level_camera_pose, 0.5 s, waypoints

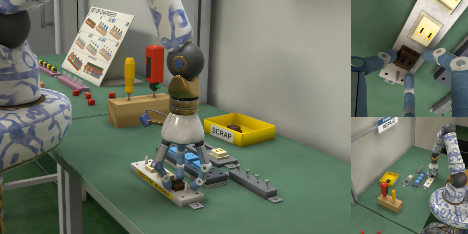R 23 436 1012, -1 100 0, 86 0 52, 46, tips 0 -31 146, 27 16 146, -27 15 146. Base. Camera 467, 1 28 96, 100 -3 0
R506609503499600500586500552046t500500500i500500500m500500500 B500500500

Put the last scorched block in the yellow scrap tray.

R505610503499600501586501552018t500511497i487493496m513493496
